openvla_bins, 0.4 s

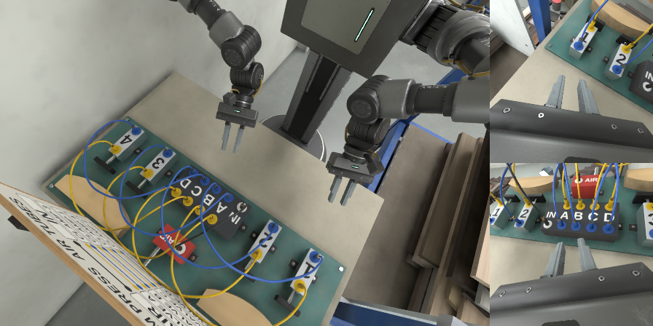R -43 -46 702, -24 95 22, -97 -25 5, 24. L 254 99 656, -22 91 36, -97 -25 4, 24. Base. Camera 768, 7 -42 -91

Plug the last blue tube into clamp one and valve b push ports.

139 114 138 128 128 128 55 130 141 124 155 134 128 55 128 128 128
